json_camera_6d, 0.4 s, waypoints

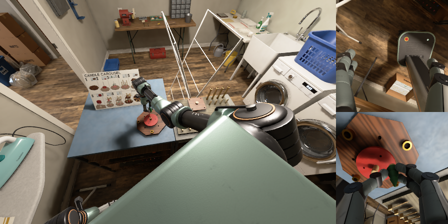R -138 -20 851, 14 63 76, 39 -74 54, 13, tips 0 -15 145, 12 14 146, -12 16 146. L -309 460 500, -4 59 81, 81 -46 37, 126, tips 0 75 145, 12 -74 147, -12 -74 147. Base. Camera 1597, 0 -57 -82
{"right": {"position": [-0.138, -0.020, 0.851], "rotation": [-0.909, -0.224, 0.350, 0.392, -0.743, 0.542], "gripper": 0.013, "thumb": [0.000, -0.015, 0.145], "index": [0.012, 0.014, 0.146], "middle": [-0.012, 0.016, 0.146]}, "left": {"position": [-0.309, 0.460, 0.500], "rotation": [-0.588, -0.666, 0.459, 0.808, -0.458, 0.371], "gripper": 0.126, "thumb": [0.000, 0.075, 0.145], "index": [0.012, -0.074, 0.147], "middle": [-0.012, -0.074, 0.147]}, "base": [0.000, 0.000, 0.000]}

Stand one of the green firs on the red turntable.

{"right": {"position": [-0.158, 0.000, 0.840], "rotation": [-0.964, -0.060, 0.258, 0.193, -0.826, 0.530], "gripper": 0.000, "thumb": [0.000, -0.010, 0.144], "index": [0.012, 0.012, 0.146], "middle": [-0.012, 0.011, 0.145]}, "left": {"position": [-0.309, 0.460, 0.500], "rotation": [-0.588, -0.666, 0.459, 0.808, -0.457, 0.371], "gripper": 0.126, "thumb": [0.000, 0.075, 0.145], "index": [0.012, -0.074, 0.147], "middle": [-0.012, -0.074, 0.147]}, "base": [0.000, 0.000, 0.000]}
